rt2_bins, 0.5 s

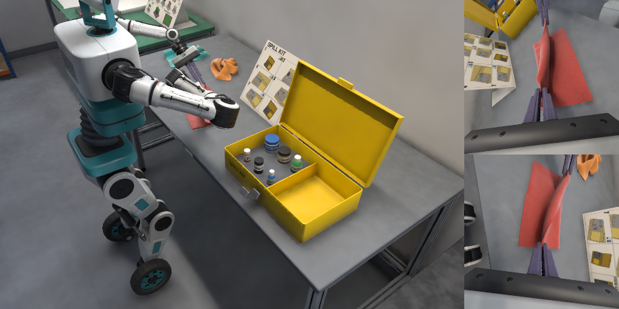R 375 -95 70, 46 17 -87, 87 -29 40, 3. L 511 134 66, 14 -70 -70, -84 29 -47, 7. Base. Camera -257 -1285 994, 42 63 -65, 83 -56 -1

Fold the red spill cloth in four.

0 116 132 102 125 120 127 254 122 130 107 128 127 128 243 128 128 128
